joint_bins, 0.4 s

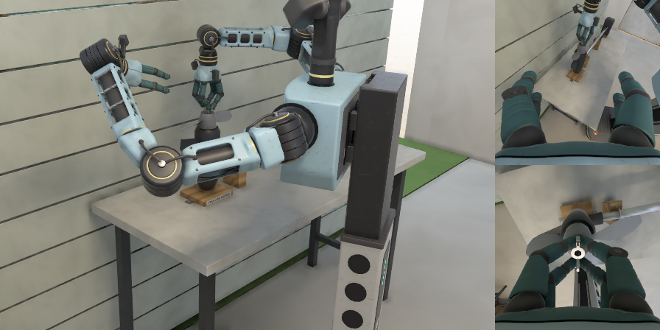R joints 121 56 -113 95 -73 92 -22, 491 -289 327, 0 0 -100, -53 -85 0, 0, tips 19 -7 130, 19 9 131, -19 8 131, -19 -7 131. L joints 69 40 -30 90 -66 89 -117, 499 111 488, 4 -87 -49, -98 -12 14, 112, tips 19 66 131, 19 -66 131, -19 -66 131, -19 66 131. Torso joints 700. Base. Camera -289 1457 905, 32 -87 -38, -93 -35 4

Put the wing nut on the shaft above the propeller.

131 127 123 128 129 126 253 0 128 128 128 128 128 128 128 128 128 128 128 128 128 128 128 128 128 128 128 255 128 128 128 128 128 128 128 128 128 128 128 128 128 128 128 128
